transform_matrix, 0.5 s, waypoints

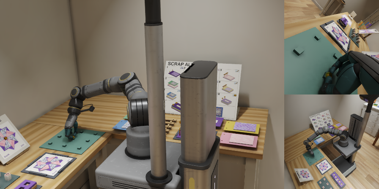R 497 -143 7, 0 0 -100, 4 100 0, 3, tips 15 27 90, 16 49 92, 6 37 59. Base. Camera -411 1059 734, 38 -86 -34, -92 -39 -5
matrix: -0.999 0.038 0.001 0.497 0.038 0.999 -0.004 -0.143 -0.001 -0.004 -1.000 0.007; gripper: 0.003; thumb: 0.015 0.027 0.090; index: 0.016 0.049 0.092; middle: 0.006 0.037 0.059
base: 0.000 0.000 0.000

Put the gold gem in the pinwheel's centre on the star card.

matrix: -0.999 0.038 0.001 0.497 0.038 0.999 -0.004 -0.143 -0.001 -0.004 -1.000 0.019; gripper: 0.000; thumb: 0.015 0.029 0.090; index: 0.016 0.045 0.090; middle: 0.006 0.037 0.058
